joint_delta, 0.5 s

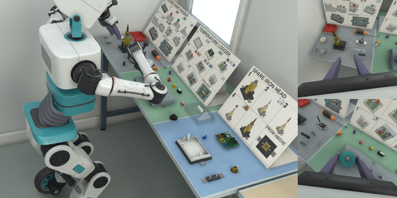R joints 71 13 -76 105 -135 87 61, 502 59 55, 50 23 -84, 40 -91 -1, 69. L joints 51 73 -26 132 -111 105 63, 432 364 168, 49 16 -86, 30 -95 0, 52. Torso joints 277. Base. Camera -410 -1479 1172, 42 70 -58, 88 -46 9

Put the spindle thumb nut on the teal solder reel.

R546532556531563554493470 L482518494334526495429500 B500500500
